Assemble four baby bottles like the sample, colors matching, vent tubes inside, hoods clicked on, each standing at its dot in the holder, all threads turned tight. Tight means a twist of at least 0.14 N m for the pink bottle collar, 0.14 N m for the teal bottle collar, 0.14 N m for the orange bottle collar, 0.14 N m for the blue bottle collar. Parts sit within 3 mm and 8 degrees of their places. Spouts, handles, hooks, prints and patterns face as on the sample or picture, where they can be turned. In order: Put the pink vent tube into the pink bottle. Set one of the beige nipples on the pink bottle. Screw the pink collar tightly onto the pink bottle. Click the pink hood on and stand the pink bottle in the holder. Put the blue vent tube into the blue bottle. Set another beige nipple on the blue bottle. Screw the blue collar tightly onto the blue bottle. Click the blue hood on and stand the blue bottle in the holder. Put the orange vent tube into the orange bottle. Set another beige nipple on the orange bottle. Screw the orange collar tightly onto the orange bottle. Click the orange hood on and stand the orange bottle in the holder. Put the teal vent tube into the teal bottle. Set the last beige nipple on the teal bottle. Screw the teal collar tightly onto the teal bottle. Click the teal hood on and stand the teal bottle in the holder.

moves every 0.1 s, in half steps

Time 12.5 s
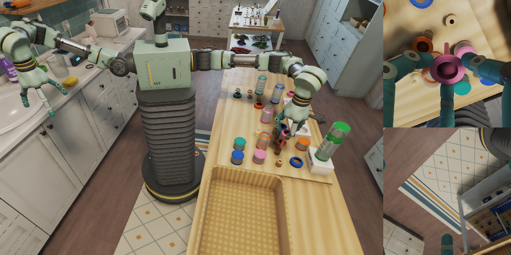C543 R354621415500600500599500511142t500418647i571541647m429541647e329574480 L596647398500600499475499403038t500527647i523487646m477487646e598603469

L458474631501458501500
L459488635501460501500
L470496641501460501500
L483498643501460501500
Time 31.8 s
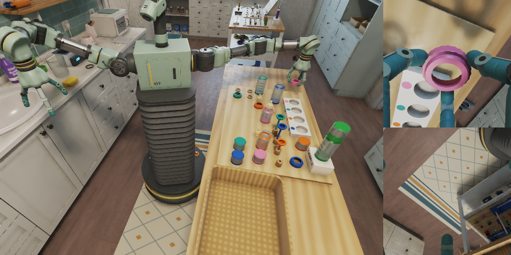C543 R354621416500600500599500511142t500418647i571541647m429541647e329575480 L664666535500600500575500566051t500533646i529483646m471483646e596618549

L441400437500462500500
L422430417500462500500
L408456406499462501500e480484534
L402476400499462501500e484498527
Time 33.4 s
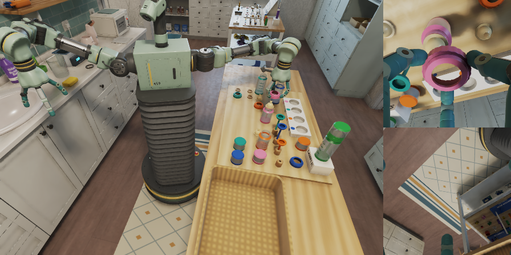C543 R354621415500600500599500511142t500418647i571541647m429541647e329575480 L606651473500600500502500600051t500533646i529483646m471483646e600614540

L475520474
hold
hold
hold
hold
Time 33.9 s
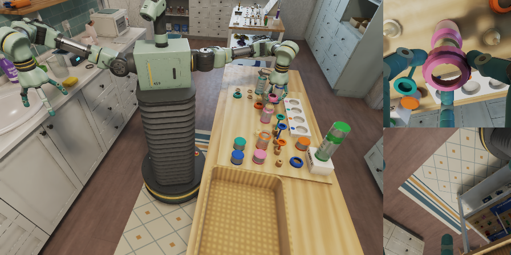C543 R354621416500600500599500511142t500418647i571541647m429541647e329575480 L604652470500600500498500600051t500533646i529483646m471483646e602615537

L500524503
L499546501
L499566501
L499572501
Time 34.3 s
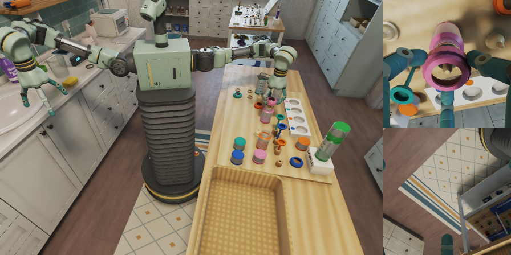C543 R354621416500600500599500511142t500418647i571541647m429541647e329575480 L604659470500600500498500600051t500533646i529483646m471483646e601617538

L500564503
L499548501
L499528501
L499514501
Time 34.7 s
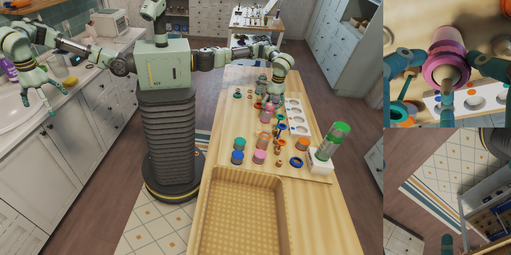C543 R354621416500600500599500511142t500418647i571541647m429541647e329575480 L604666470500600500498500600051t500533646i529483646m471483646e601619539

hold
hold
hold
L501508501500544500500e500500500
L501508501500592500500e500494500
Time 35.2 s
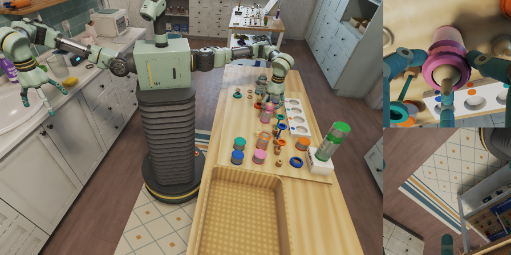C543 R354621416500600500599500511142t500418647i571541647m429541647e329575480 L604666470500600500502500600051t500533646i529483646m471484646e601619540

Re500498500 L501508501500630500500e499484501
L501508501500644500500e499478499
L501508501500646500500e499478499
L501508501500648500500e499478499
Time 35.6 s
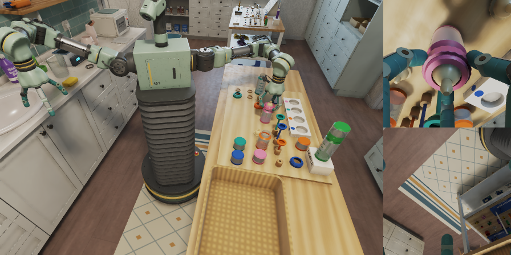C543 R354621416500600500599500511142t500418647i571541647m429541647e329574480 L604666470500600500569500572051t500533646i529483646m471484646e600616540

L500508500500648500500e499478501
L500508500500650500500e499478501
L500508500500650500500e499480501
L500508500500648500500i473514488m526513489e499482501
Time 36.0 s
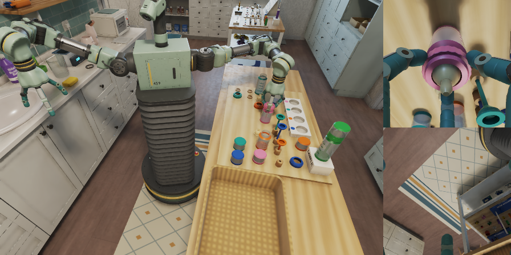C543 R354621416500600500599500511142t500418647i571541647m429541647e329574480 L604667470500600500600500508051t500533646i529483646m471484646e600612540

L500508500500648500500
L499508501500648500500
L499508501500650500500
L499508501500650500500e497480503
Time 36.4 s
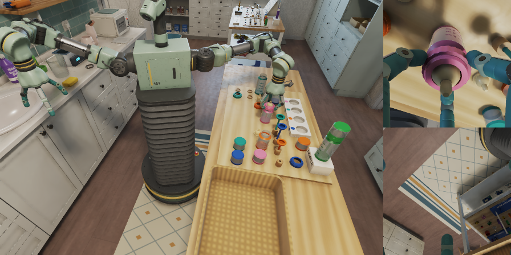C543 R354621416500600500599500511142t500418647i571541647m429541647e329574480 L604667470500600500566500425051t500533646i529483646m471483646e600608540

L499508501500648500500e497482500
L499508501500648500500e497482500
L499508501500648500500e497482500
L499508501501650501500e499482499
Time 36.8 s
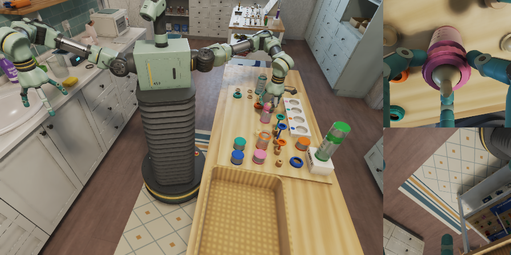C543 R354621416500600500599500511142t500418647i571541647m429541647e329575480 L604667470500600500489500401051t500533646i529483646m471483646e599605540

L500508503501650501500e499484499
L500508503501648501500
L500508503500648500500
L500508503500648500500
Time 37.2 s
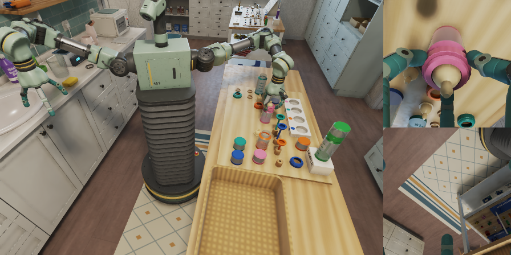C543 R354621416500600500599500511142t500418647i571541647m429541647e329574480 L603667470500600500419500441051t500532646i529483646m471483646e599602540

L500508503500648500500e496480499
L500508503500650500500e497484497
L500508503500650500500e497484497
L500508503500642500500e497482494
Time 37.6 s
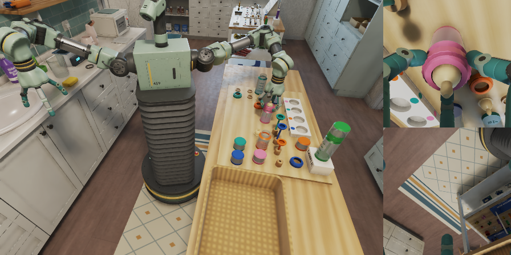C543 R354621416500600500599500511142t500418647i571541647m429541647e329574480 L603667470500600500400500510051t500532646i529483646m471483646e598599540

L500508503501602501500e499486496
L501508501501558501500
hold
hold
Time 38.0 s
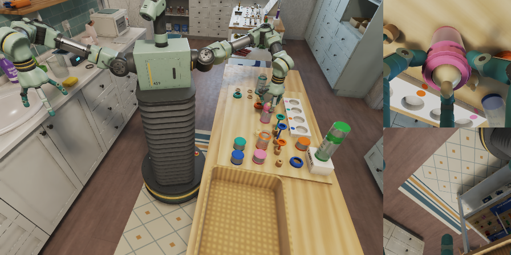C543 R354621416500600500599500511142t500418647i571541647m429541647e329574480 L603667470499600500420500560051t500532646i529483646m471483646e598597539

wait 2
L500506503t500490497i486508495m514507496
L500504503t500499500i499500500m501500500
Lt500502500i501499500m499499500
L501502501t500503500i502499500m498499500
L501502501500498500500t500504500i503499500m497499500
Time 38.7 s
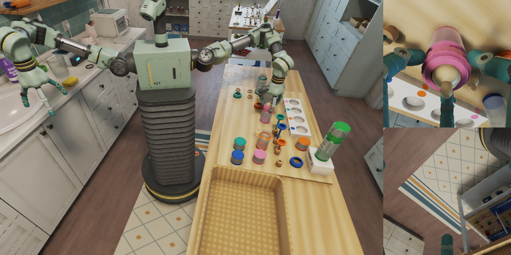C543 R354621416500600500599500511142t500418647i571541647m429541647e329574480 L603667470499600500421499561056t500535646i531481646m469482646e598597539

L500500500500492500500t500508500i506497500m493496500
L499500501500470500500t500509500i507496500m493496500
L499500501500444500500
L499500501501406499500e503514503
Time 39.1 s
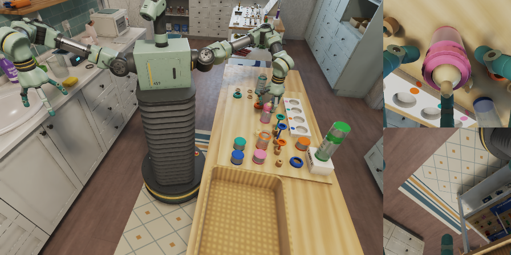C543 R354621416500600500599500511142t500418647i571541647m429541647e329574480 L603667470499600500411499545072t500544646i538478646m462478646e598597539

L500500500501376499500
L500502500500356500500
L500502500500346500500e504522501
L500502500499344499500
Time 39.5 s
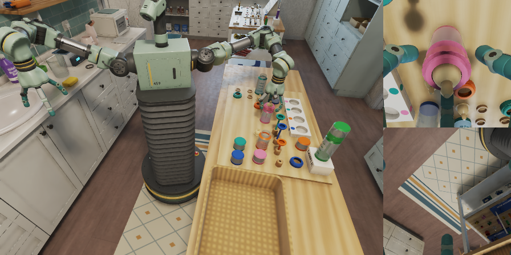C543 R354621416500600500599500511142t500418647i571541647m429541647e329574480 L604667470500600500406500467073t500544646i539478646m461478646e599600539

L500502500500344500500e504526501
L499502501500344500500
L500502503500344500500
L501500501500344500500e503522503
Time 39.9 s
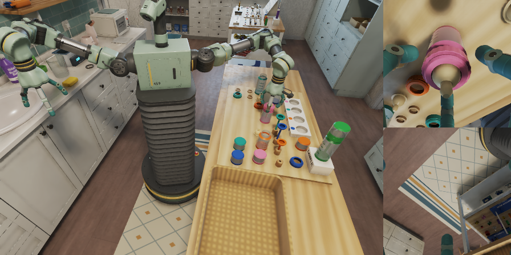C543 R354621416500600500599500511142t500418647i571541647m429541647e329575480 L604667470500600500465500406073t500544646i539478646m461478646e599604540

L501502501500344500500
L501502501500344500500
L499502501500342500500e503522500
L499502501500342500500
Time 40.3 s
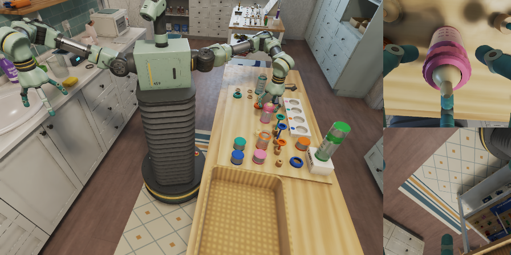C543 R354621416500600500599500511142t500418647i571541647m429541647e329574480 L604667470500600500551500414073t500544646i539478646m461478646e600607540

L499502501500344500500e504528496
L501502501500344500500
L501502501500344500500
L500502503500344500500e501524501
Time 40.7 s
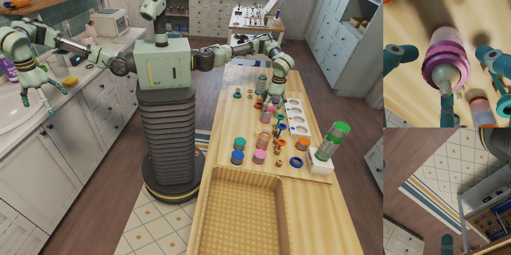C543 R354621416500600500599500511142t500418647i571541647m429541647e329574480 L604667470500600500599500484073t500544646i539478646m461478646e600611540

L500502503500344500500
L500502503500344500500
L500500503500344500500e503524497
L500502503500344500500
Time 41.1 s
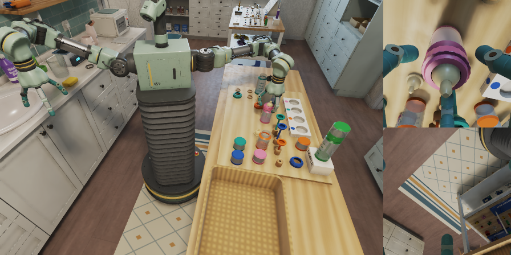C543 R354621416500600500599500511142t500418647i571541647m429541647e329575480 L604667470500600500582500558073t500544646i539478646m461478646e600615540

L499502501500344500500
Re500498500 L499502501500344500500e501526496
L499502501500352500500
L499502501499392501500
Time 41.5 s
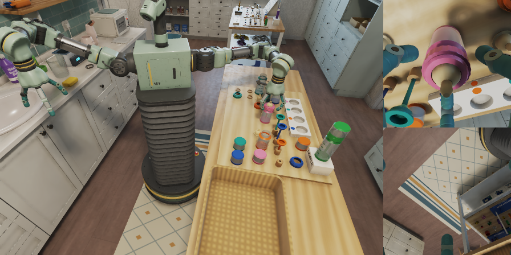C543 R354621416500600500599500511142t500418647i571541647m429541647e329574480 L604667470500600500508500600073t500545646i539478646m461478646e601619539

L499502501500440500500
hold
L499500501500494500500
hold
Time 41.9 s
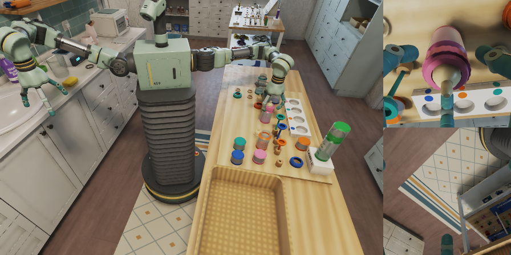C543 R354621416500600500599500511142t500418647i571541647m429541647e329574480 L604667470500600500482500598073t500544646i539478646m461478646e601620539

hold
L501502501t500492501i493504501m507504501
Lt500489501i490506501m510506501
Lt500489500i490506500m510506500
Lt500489500i490506500m510506500
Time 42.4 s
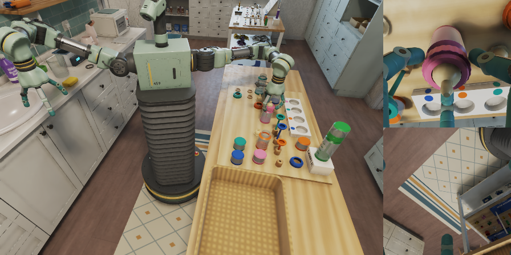C543 R354621416500600500599500511142t500418647i571541647m429541647e329574480 L604667470500600500482500598055t500535647i531482647m469482647e601620539

Lt500494498i492505497m508504497
Lt500486495i482511493m518510493
Lt500479491i472516486m527515486
Lt500478492m527515487
L499504501500512500500t500479492
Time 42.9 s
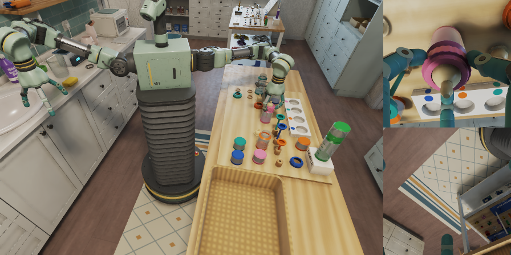C543 R354621416500600500599500511142t500418647i571541647m429541647e329574480 L604667470500600500482500598051t500533646i530483646m471483646e601620539

L499510501500534500500
L499512501500568500500
L500512503500604500500e499488504
L500512503500630500500e497486503
